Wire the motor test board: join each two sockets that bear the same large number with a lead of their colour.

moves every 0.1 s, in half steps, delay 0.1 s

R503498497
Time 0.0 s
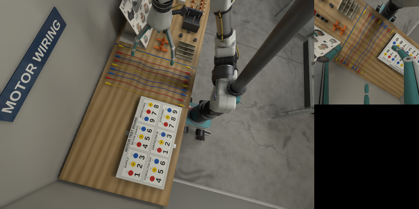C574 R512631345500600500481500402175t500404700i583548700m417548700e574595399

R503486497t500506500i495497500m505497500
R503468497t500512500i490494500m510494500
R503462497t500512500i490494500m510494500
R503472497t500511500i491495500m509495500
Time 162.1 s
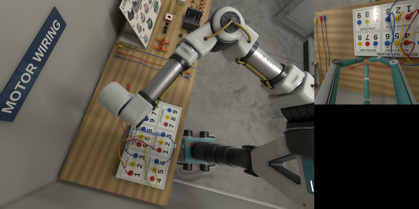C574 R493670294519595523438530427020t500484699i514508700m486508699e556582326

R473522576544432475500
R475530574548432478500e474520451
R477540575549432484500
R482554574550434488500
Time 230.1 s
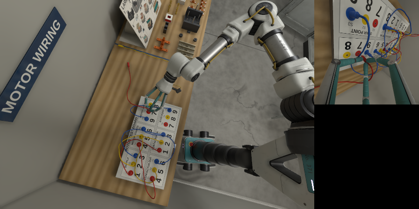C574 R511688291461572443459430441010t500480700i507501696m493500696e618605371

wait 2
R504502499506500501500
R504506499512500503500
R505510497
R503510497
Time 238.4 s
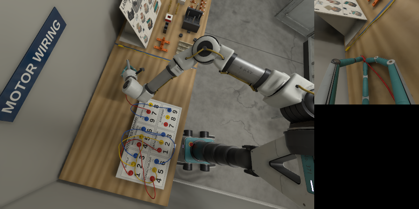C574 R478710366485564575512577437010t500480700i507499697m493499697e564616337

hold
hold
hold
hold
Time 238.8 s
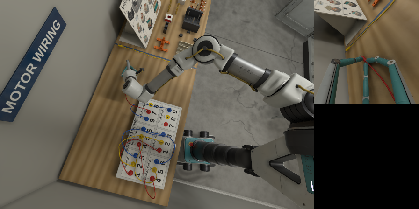C574 R478710366485564576512577437010t500480700i508501697m493501697e564616337

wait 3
R502496498
hold
hold
R503482497
R505464495
R506434491
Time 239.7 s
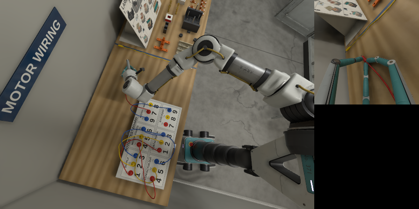C574 R478708366485564576512577437010t500480700i508501697m493501697e564615337

R511410486496502499500
R518382473488502497500e522434538
R529366459479504495500e529424543
R540364441467504493500e537418545
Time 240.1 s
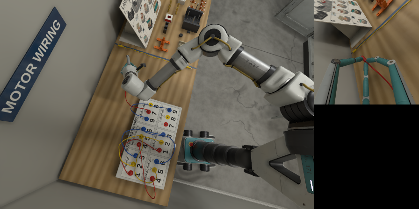C574 R480691362487568572512573433010t500480700i508501697m493501697e568605344

R549372429457506492500
R557388418449506491500
R563404411443508489500
R568422406439508489500
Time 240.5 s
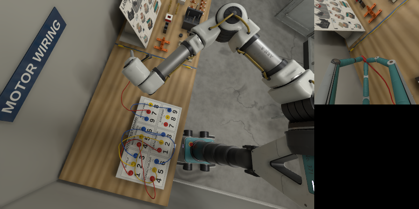C574 R489672348492586551513551415010t500480700i508501697m493501697e577593352

R569434401435508490500
R572448397435508490500
R574456396434508492500e552490534
R577466394434508492500e558494535
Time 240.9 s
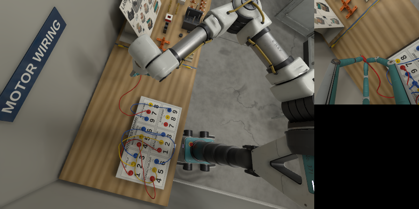C574 R502663329498599515510516402010t500480700i508501697m493501697e586590358

R577474392434508492500
R578480390434508494500
R578486390436508494500
R580492391436508494500
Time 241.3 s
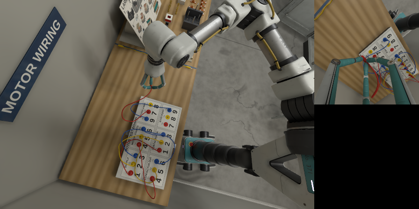C574 R515659308501598478506478403010t500480700i508501697m493501697e597591364

R580496389436508494500
R581504385440506495500
R581514383447506498500
R576540390459504499500e549522517
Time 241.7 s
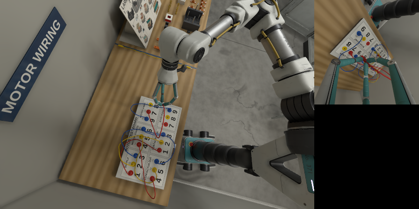C574 R530659284500582443502443418010t500480700i508501697m493501697e608596369

R566568404471504500500
R542600438484502498500
R521620468
R506612491
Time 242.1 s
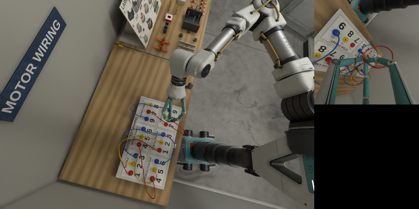C574 R536673273500576435500435424010t500480700i508501697m493501697e611600370

R502592498
R502562500
R503542497
R500522498
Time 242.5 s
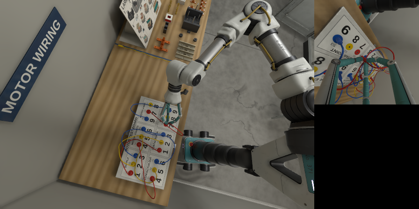C574 R537686273500576435500435424010t500480700i508501697m493501697e609604369

hold
R502502498
hold
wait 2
R502498498498500500500
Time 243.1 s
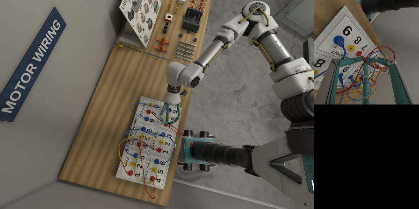C574 R536688273500576435500435424010t500480700i508501697m493501697e609605369

R502502500492500498500
R502508500488500497500
R502512500488500497500
R502512500e498500500
